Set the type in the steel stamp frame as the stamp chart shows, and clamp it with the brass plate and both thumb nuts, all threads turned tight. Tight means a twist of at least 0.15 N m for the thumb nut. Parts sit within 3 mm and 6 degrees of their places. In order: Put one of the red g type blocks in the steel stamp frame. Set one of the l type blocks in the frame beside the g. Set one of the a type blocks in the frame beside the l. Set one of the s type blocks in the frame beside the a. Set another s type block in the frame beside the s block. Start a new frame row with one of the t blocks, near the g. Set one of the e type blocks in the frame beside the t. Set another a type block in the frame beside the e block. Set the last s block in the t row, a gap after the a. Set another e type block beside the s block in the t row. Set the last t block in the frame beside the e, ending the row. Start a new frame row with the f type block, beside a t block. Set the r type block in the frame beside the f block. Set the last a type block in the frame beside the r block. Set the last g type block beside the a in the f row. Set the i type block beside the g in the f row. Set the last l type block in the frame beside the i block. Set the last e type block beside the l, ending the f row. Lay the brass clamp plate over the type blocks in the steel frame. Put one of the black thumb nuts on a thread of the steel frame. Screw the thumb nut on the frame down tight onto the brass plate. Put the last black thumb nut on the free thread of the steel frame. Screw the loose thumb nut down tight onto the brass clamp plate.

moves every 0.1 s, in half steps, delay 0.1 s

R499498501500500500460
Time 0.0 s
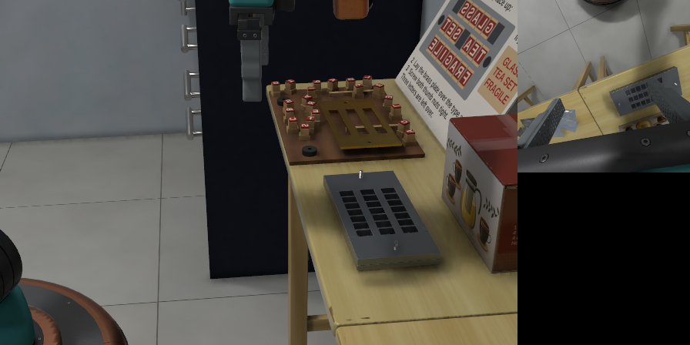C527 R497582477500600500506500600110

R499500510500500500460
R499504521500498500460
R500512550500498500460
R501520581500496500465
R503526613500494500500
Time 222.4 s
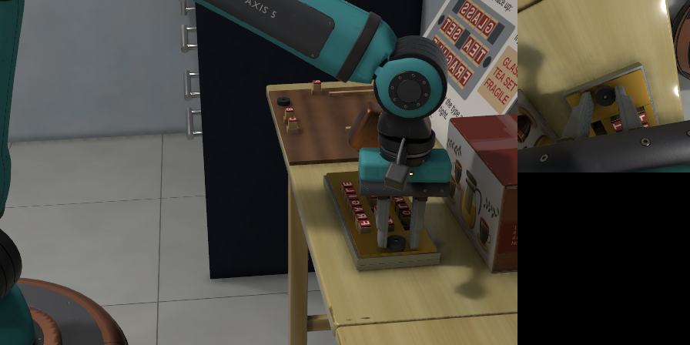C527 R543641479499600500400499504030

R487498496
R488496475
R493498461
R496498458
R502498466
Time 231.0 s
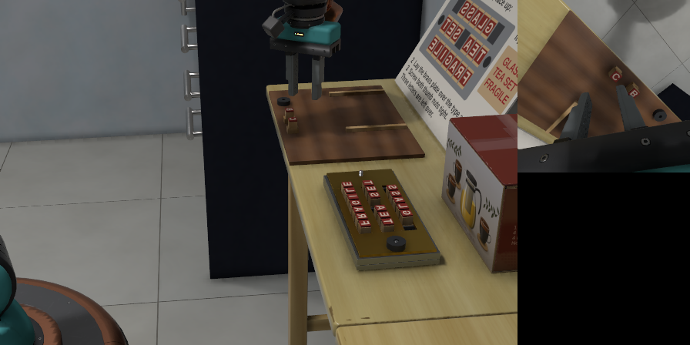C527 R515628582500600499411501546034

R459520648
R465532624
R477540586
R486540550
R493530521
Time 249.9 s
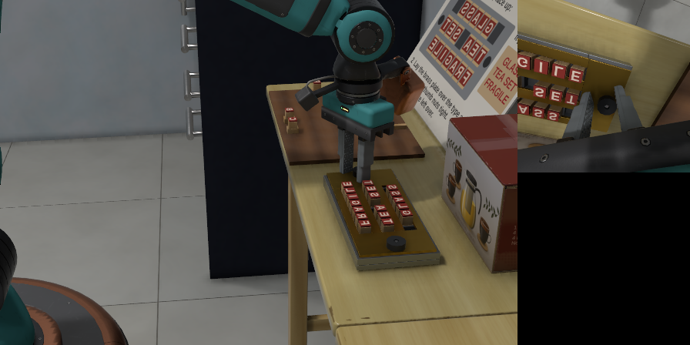C527 R534641527500600500441500581029

R535498525
R522498523
R505498518
R486498503
R471498489
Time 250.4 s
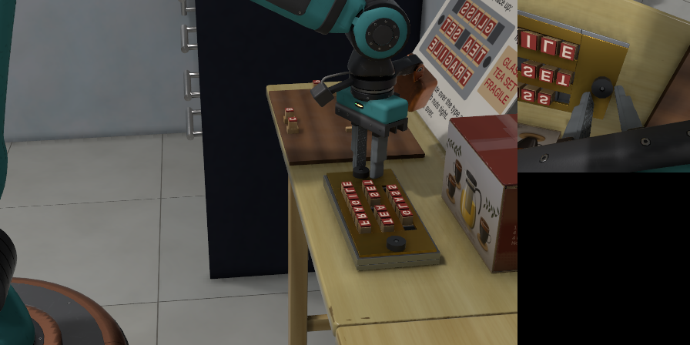C527 R539641531500600500441500581029

R465498478
R463498476
R474496475
R491496480
R511498494
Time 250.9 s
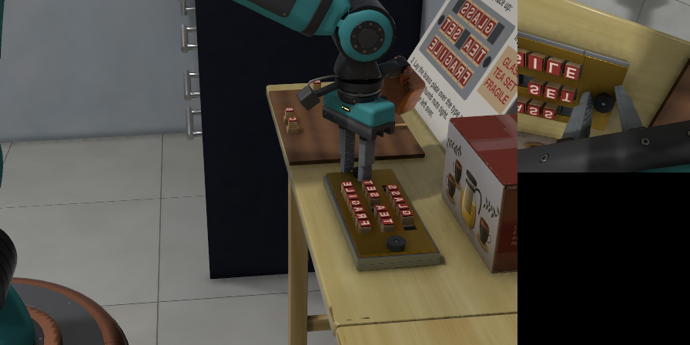C527 R534641528500600500441500581029

R524500509
R533500520
R535498525
R523498522
R506498517
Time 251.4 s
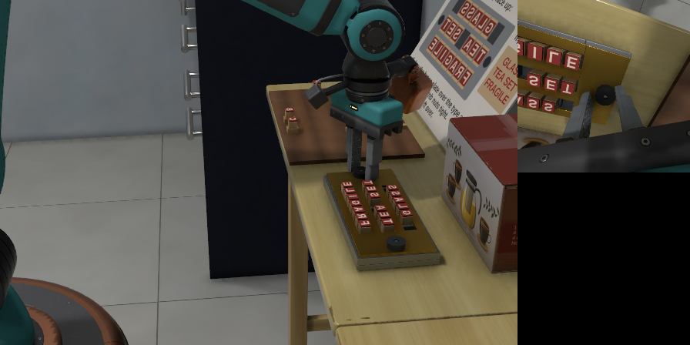C527 R538641530500600500441500581030

R487498505
R473498491
R464498480
R461498474
R474496475
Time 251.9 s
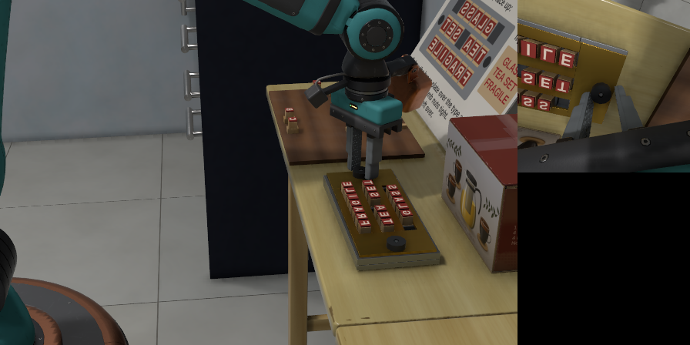C527 R536641530500600500441500581030

R491496480
R511498494
R524500509
R533498520
R535498525
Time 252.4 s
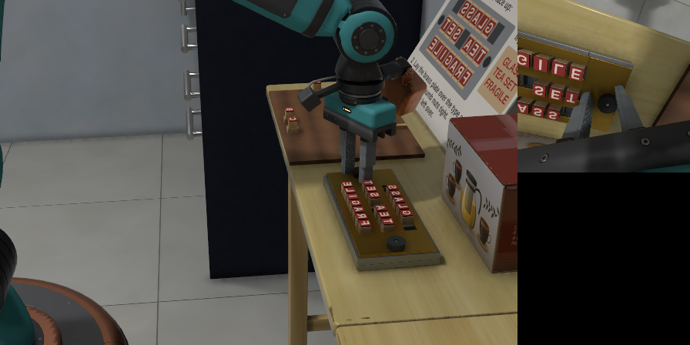C527 R535641528500600500441500581030

R523498522
R506498517
R487498505
R474496492
R478496485
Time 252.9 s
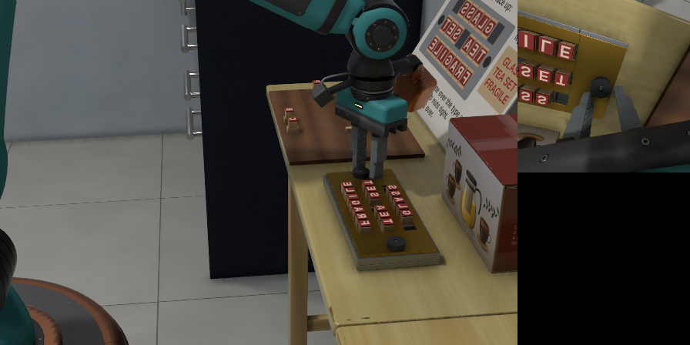C527 R539641532500600500441500581029

R487498485
hold
hold
hold
hold
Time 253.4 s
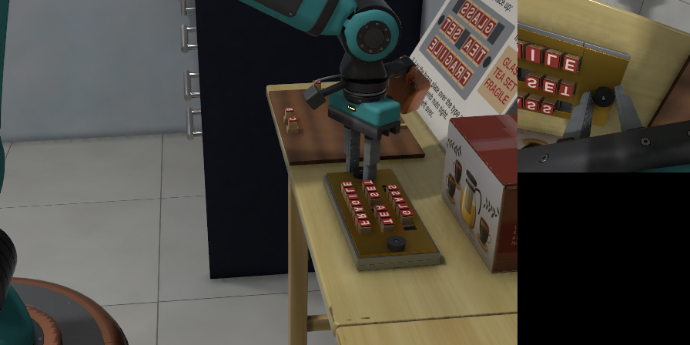C527 R536642529500600500441500581029

hold
R500496500
hold
R499496501500500500483
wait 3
R499496499500502500500
R499496499500518500500
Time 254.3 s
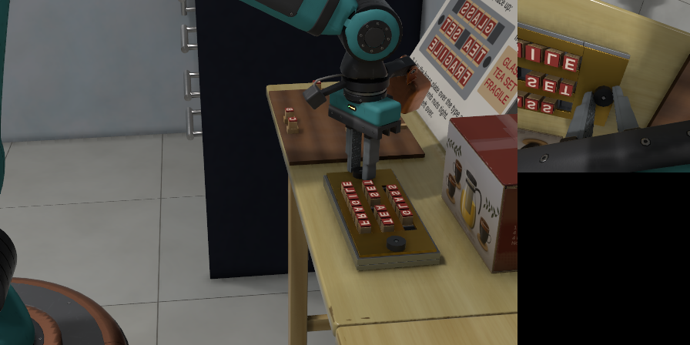C527 R536641530500600500441500581024

R499496499500536500500
R497496500500548500500
R497496500500552500500
R497496500500552500500
R497496500500548500500
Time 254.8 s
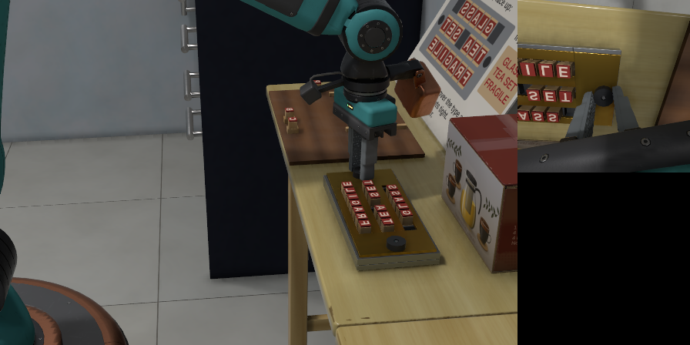C527 R536641530500600500463500593024

R497496500500534500500
R497496500500520500500
hold
hold
hold
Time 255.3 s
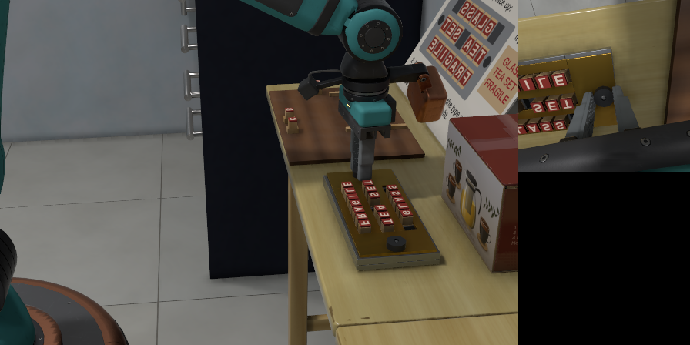C527 R536641529500600500479500598025

R499496499500504500510
R499496499500502500509
hold
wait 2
R499486501
R497472500
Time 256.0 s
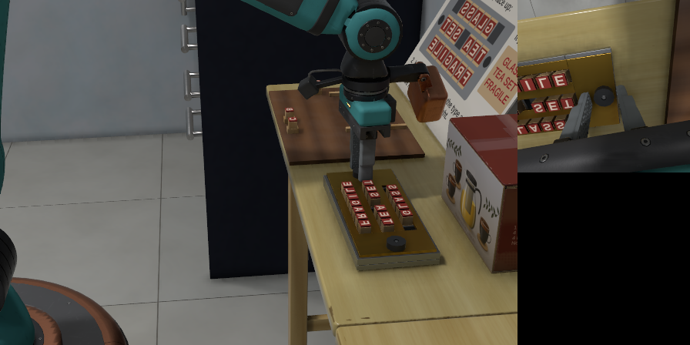C527 R536641529500600500480500598034

R484450499
R469432495
R443412493
R421400491
R401394489
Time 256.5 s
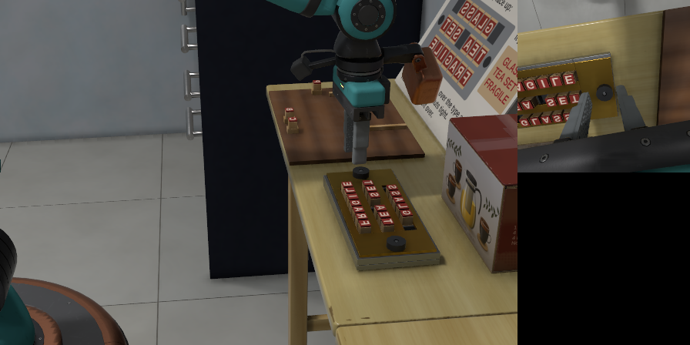C527 R532632529500600500480500598034

R394392487
R398400489
R408410490500500500540
R428430492500500500540
R449450493500502500540
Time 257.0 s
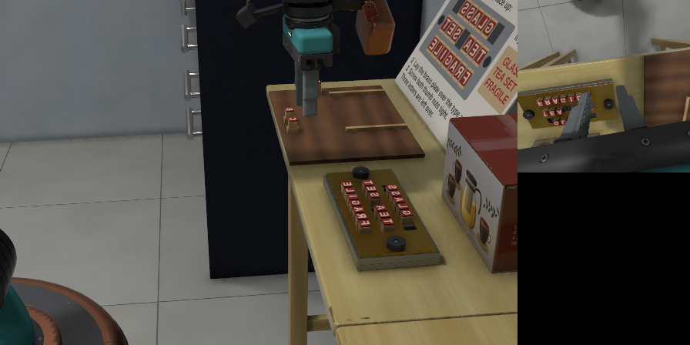C527 R513611527500600500480500598039

R470472497501502501540
R487486499501500501531
hold
hold
hold
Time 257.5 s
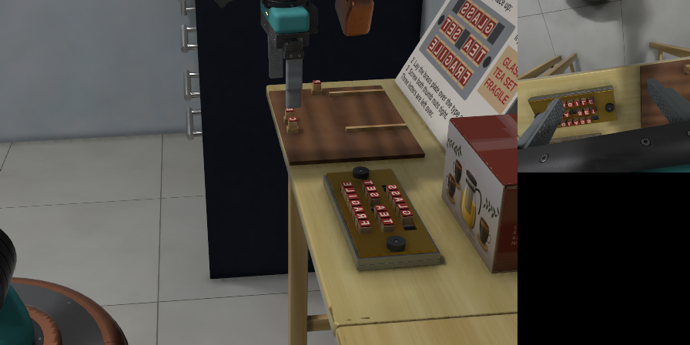C527 R506605526500600500480500598110

hold
hold
hold
hold
hold
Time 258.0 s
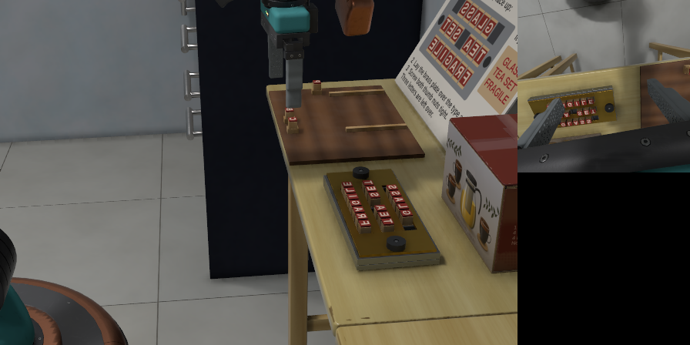C527 R506605526500600500480499598110

hold
hold
hold
hold
hold
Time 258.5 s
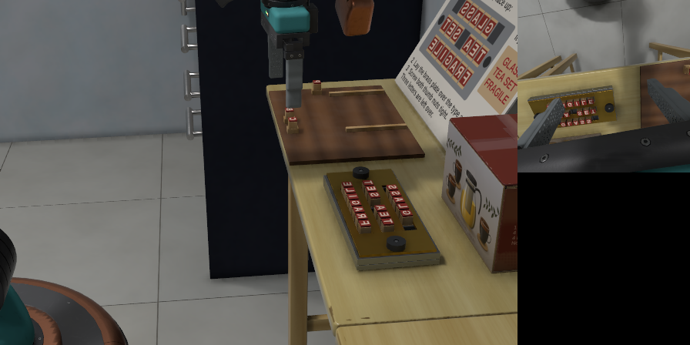C527 R506605526500600500480499598110

done
